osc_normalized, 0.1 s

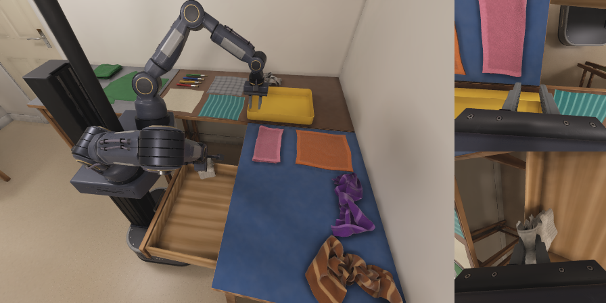R 325 15 842, -5 51 -86, 9 -85 -52, 15. L 539 297 967, -1 0 -100, -100 9 1, 33. Base. Camera 552 -616 1589, -13 68 -72, 99 13 -5

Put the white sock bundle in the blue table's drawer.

[-0.053, 0.002, -0.084, -0.001, 0.001, 0.016, 0.84, 0.000, 0.000, 0.000, 0.000, 0.000, 0.000, 0.39, 0.000, 0.000, 0.000]
